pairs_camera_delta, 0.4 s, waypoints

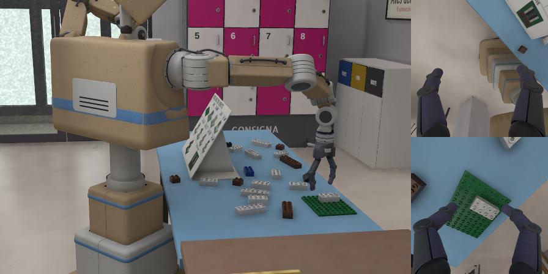R 392 156 1705, -1 97 25, 77 -15 62, 77, tips 0 -47 146, 0 47 147. L -269 -162 1982, -1 97 25, 80 16 -58, 126, tips 0 75 146, 0 -74 147. Base. Camera 629, 1 -97 -24

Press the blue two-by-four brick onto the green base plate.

R: position x=-19 y=-6 z=+6 rotation rx=+0.4 ry=-26.7 rz=-6.7 grip=-1 thumb thumb_x=+0 thumb_y=+0 thumb_z=+0 index index_x=+0 index_y=+1 index_z=+0 | L: position x=+0 y=+0 z=+0 | base forward=+0 left=+0 turn_left=+0.0
